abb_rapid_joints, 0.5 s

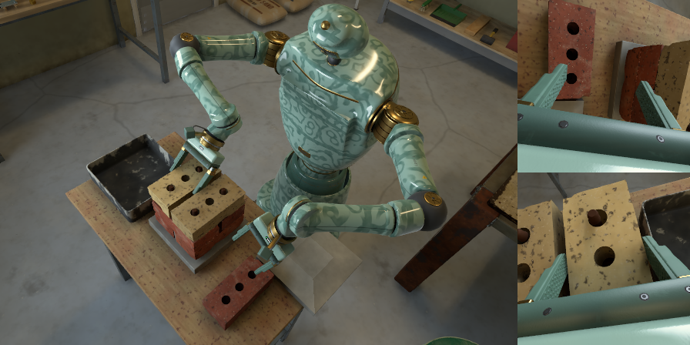R joints 118 28 -103 110 -157 91 64, 632 -90 922, 72 -1 -69, -1 -100 0, 95. L joints 115 47 -97 92 -104 69 24, 656 195 915, 38 -34 -86, -10 -94 33, 90. Torso joints 184. Base. Camera 981 448 1762, -49 -39 -78, -70 71 9
T_ROB_R: MoveAbsJ [117.7,28.1,-102.6,109.8,-156.8,90.9,63.6], vmax, fine, tool0;
T_ROB_R: g_MoveTo 94.9;
T_ROB_L: MoveAbsJ [114.8,46.6,-96.5,91.7,-104.5,69.4,23.8], vmax, fine, tool0;
T_ROB_L: g_MoveTo 90.3;
Set_torso [184.3];
Set_base [0.0,0.0,0.0];

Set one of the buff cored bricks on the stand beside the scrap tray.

T_ROB_R: MoveAbsJ [117.6,28.1,-102.5,109.9,-156.8,90.5,63.5], vmax, fine, tool0;
T_ROB_R: g_MoveTo 82.0;
T_ROB_L: MoveAbsJ [114.7,46.7,-96.5,91.5,-104.4,69.3,23.6], vmax, fine, tool0;
Set_base [-0.1,0.2,0.0];
